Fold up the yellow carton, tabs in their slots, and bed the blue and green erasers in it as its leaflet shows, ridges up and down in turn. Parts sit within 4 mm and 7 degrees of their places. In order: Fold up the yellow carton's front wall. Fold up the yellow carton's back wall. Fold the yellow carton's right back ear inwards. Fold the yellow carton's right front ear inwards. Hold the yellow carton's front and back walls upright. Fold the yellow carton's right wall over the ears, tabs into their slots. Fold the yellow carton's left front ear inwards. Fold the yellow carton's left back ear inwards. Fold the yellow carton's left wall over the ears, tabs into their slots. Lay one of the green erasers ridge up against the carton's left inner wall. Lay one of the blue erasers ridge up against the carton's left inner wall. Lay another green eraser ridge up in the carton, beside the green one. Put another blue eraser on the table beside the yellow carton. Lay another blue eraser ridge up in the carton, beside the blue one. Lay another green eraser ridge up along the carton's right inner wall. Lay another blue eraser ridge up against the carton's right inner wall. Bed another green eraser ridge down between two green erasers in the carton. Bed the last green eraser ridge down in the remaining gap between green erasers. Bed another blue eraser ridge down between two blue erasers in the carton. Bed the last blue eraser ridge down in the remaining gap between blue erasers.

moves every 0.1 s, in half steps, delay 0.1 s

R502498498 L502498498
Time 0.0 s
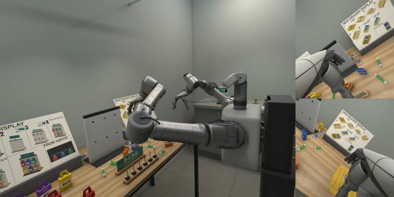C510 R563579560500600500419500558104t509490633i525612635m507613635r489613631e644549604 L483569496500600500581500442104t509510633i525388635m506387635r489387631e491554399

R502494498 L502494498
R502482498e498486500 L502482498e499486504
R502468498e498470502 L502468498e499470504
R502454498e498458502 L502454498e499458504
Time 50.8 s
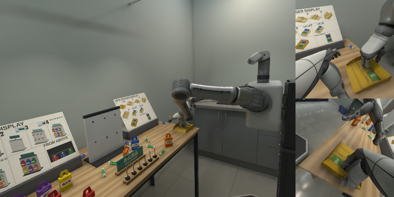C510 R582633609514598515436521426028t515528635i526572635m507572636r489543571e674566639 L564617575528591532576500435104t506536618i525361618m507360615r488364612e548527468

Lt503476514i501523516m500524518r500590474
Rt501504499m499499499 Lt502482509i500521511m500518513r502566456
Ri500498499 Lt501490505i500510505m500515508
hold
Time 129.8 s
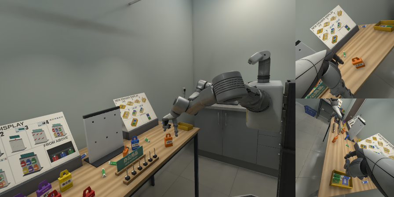C510 R600589591500600500409500460000t523570619i526617633m506543571r490541564e698547648 L533600495500600500560500420068t509506634i516391635m507453580r489457571e577520395

Rt489440507i492496501m501503507r500502506
Rt495464496m500502505r500502504
hold
hold
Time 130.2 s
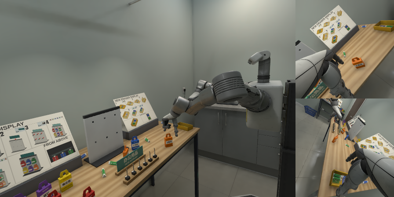C510 R600589591500600500409500460069t509495634i516613634m507547580r490543571e698547648 L533600495500600500560500420068t509506634i516391635m507453580r489457571e577520395

hold
R504496499 L502494500
R504488499e496490499 L502486500e495486505
R502478500e496478499 L504476501e495474505
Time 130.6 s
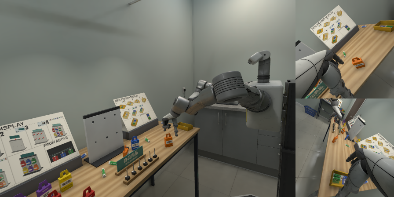C510 R600588591500600500409500460074t509490633i516612634m506547580r490544571e698546648 L533600495500600500560500420068t509506634i516391635m507453580r489457571e578519395

R502466500e496468499 L504466501e495464505
R504458501e496460499 L504458499e497460506
R504448499e498454500 L502448498e497456504
R504444499e496450499 L502442500e498452502
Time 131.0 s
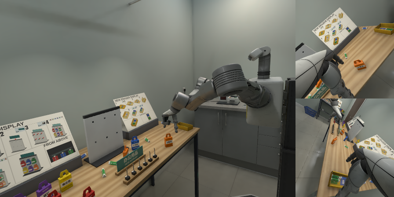C510 R600580591500600500409500460074t509490633i516612634m506547580r490544571e698538648 L533591495500600500560500420068t509506634i516391635m507453580r489457571e578511395

R502446500e496450499 L504446501e497450504
R502452500e496456499 L504452501e497454506
R504458501e496462499 L502456500e495458505
R504458501e498460500 L502456500e495456505
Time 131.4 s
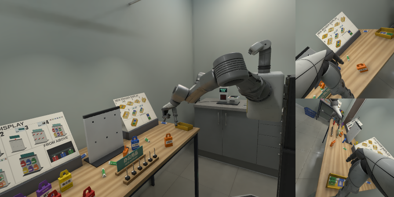C510 R600570591500600500408500460074t509490633i516612634m506547580r490544571e698528648 L533581495500600500560500420068t509506634i516391635m507453580r489457571e578502395

R502454500e498456500 L502454498e495454505
R502452500e496456499 L504452501e495454505
R504452499e496456499 L504452499e495454505
R504454499e498456500 L504452501e495452505
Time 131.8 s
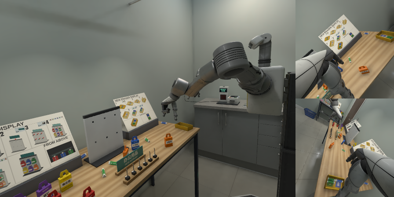C510 R600561591500600500409500460074t509490633i516612634m506547580r490544571e698519648 L533572495500600500560500420068t509506634i516391635m507453580r489457571e578493395

R504452501e498454500 L502450500e495452505
R504452501e498456500 L502452500e495452505
R504454501e496456499 L504454499e495452505
R502454500e496454499 L504452501e495452505
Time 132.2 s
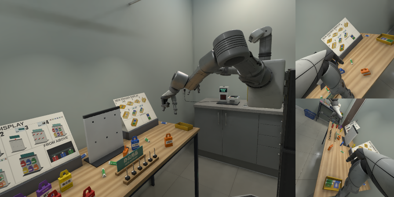C510 R600551591500600500409500460074t509490633i516612634m506547580r490544571e698509648 L533562495500600500560500420068t509506634i516391635m507453580r489457571e578483395

R502452500e496454499 L504452501e495452505
R504450501e496454499 L502450500e495452505
R504452499e498456500 L502452500e495452505
R504456499e496458499 L504454499e495452505
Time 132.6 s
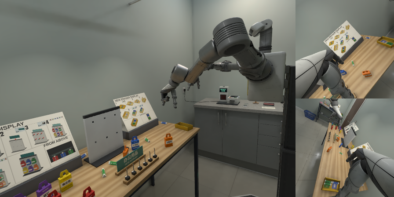C510 R600541591500600500408500460074t509490633i516612634m506547580r490544571e698499648 L533553495500600500560500420068t509506634i516391635m507453580r489457571e578474395

R504458501e496460499 L504456499e495452507
R504464501e498462500 L504462501e492454509
R504474501e498472500 L502472500e492464509
R504486501 L504486501
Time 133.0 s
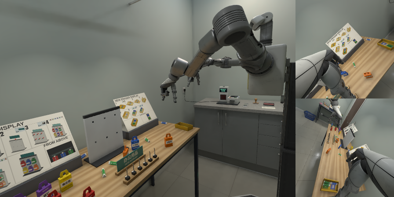C510 R600534591500600500409500460074t509490633i516612634m506547580r490544571e698492648 L533545495500600500560500420068t509506634i516391635m507453580r489457571e578465396

hold
L504496501
hold
hold
hold
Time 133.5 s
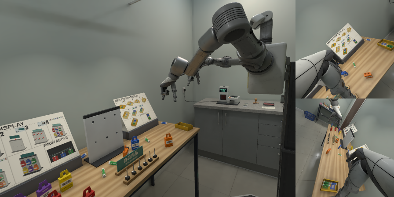C510 R600534591500600500409500460074t509490633i516612634m506547580r490544571e698491648 L533545495500600500560500420068t509506634i516391635m507453580r489457571e578465395

hold
B503502502
B508507505
B514511509
B519516512
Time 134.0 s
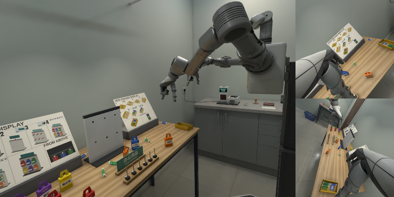C510 R596533590500600500409499458074t509490633i516612634m506547580r490544571e692491648 L530544493499600500561500421068t509506634i516391635m507453580r489457571e575464394

B524520516
B529524519
B534528522
B538532525
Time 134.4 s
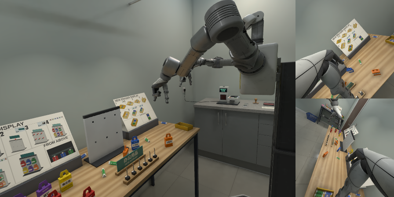C510 R575534584500600500411500454074t509490633i516612634m506547580r490544571e669491647 L515545484500600500565500424068t509506634i516391635m507453580r489457571e565464387

B541535527
B544538529
B548541532
B552544534
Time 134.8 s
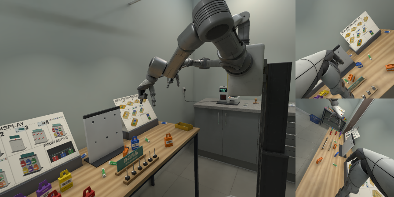C510 R544534573500600500416500446074t509490633i516612634m506547580r490544571e633491643 L492545467500600500571500430068t509506634i516391635m507453580r489457571e551464376

B553545535
B555548537
B557549538
B558550539
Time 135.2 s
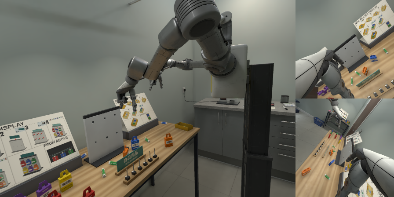C510 R507534555500600500422500438074t509490633i516612634m506547580r490544571e588491634 L466545444500600500578500438068t509506634i516391635m507453580r489457571e535465359

B558550539
R502498498 L502498498 B558550539
B558550538
B558550538
